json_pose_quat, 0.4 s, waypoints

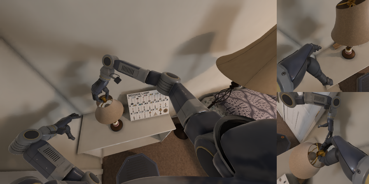R 484 118 466, 0 -1 -100, -42 91 -1, 19, tips 15 29 124, 24 63 125, 6 64 125, -9 40 61, -21 40 55. L 394 316 343, -2 -21 -98, -100 9 0, 96, tips 15 22 117, 21 -116 120, 4 -117 119, -12 -117 115, -28 -113 96. Base. Camera 110 -15 936, 62 -15 -77, -23 -97 0
{"right": {"position": [0.484, 0.118, 0.466], "rotation": [0.000, -0.215, 0.977, -0.005], "gripper": 0.019, "thumb": [0.015, 0.029, 0.124], "index": [0.024, 0.063, 0.125], "middle": [0.006, 0.064, 0.125], "ring": [-0.009, 0.040, 0.061], "little": [-0.021, 0.040, 0.055]}, "left": {"position": [0.394, 0.316, 0.343], "rotation": [0.078, 0.671, -0.734, 0.073], "gripper": 0.096, "thumb": [0.015, 0.022, 0.117], "index": [0.021, -0.116, 0.120], "middle": [0.004, -0.117, 0.119], "ring": [-0.012, -0.117, 0.115], "little": [-0.028, -0.113, 0.096]}, "base": [0.000, 0.000, 0.000]}

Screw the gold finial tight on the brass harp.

{"right": {"position": [0.484, 0.119, 0.466], "rotation": [0.000, 0.140, 0.990, -0.003], "gripper": 0.005, "thumb": [0.016, 0.040, 0.121], "index": [0.023, 0.058, 0.123], "middle": [0.006, 0.059, 0.123], "ring": [-0.009, 0.040, 0.058], "little": [-0.021, 0.040, 0.052]}, "left": {"rotation": [0.077, 0.671, -0.734, 0.072], "index": [0.021, -0.117, 0.118], "ring": [-0.012, -0.116, 0.115], "little": [-0.028, -0.113, 0.095]}, "base": [-0.001, 0.000, 0.000]}
